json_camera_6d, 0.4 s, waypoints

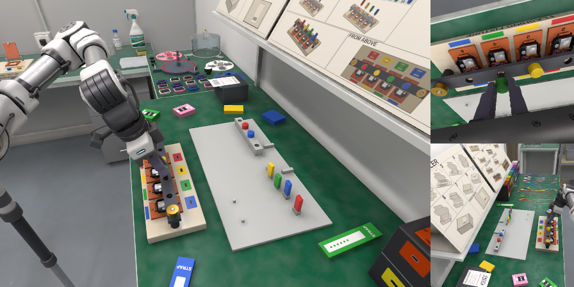R -126 57 619, 35 68 64, -32 -56 76, 20. Base. Camera 506, -2 -80 -59
{"arm": {"position": [-0.126, 0.057, 0.619], "rotation": [-0.883, 0.469, -0.021, -0.316, -0.562, 0.764], "gripper": 0.020}, "base": [0.000, 0.000, 0.000]}

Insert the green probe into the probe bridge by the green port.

{"arm": {"position": [-0.126, 0.069, 0.628], "rotation": [-0.883, 0.469, -0.021, -0.316, -0.562, 0.765], "gripper": 0.016}, "base": [0.000, 0.000, 0.000]}
